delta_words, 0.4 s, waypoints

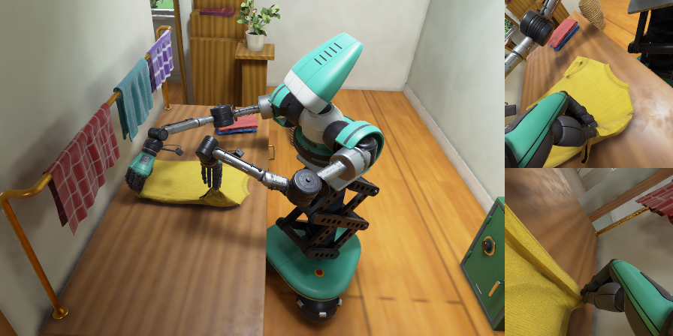R -412 883 1060, -37 91 -16, -7 -20 -98, 0, tips 13 45 125, 21 52 126, 4 47 125, -12 47 122, -28 49 109. L -111 836 1031, 0 99 -16, -3 -16 -99, 0, tips 14 -41 125, 21 -52 126, 3 -51 126, -13 -47 121, -28 -49 109. Base. Camera 1737, 1 59 81, 100 -2 0

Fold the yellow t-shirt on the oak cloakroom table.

R up 2 away 13 tipnear 6t503515495i498488495m501496498r500500500l500500500 L up 7 away 46 tipnear 6 ccw 4 tipleft 1 open 1t505468485i498518492m501510495r500500500l500499500 B500500500
